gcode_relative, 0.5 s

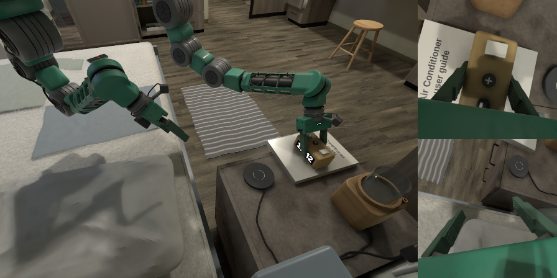R 369 4 225, 26 49 -83, 93 11 36, 104. L 648 415 109, 48 -16 -86, -31 -95 0, 69. Base. Camera 802 -166 681, -56 39 -73, 58 81 -1

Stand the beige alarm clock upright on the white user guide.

T2 G91 G1 X0.0 Y0.0 Z0.0 A0.0 B0.0 C0.0 S87.6
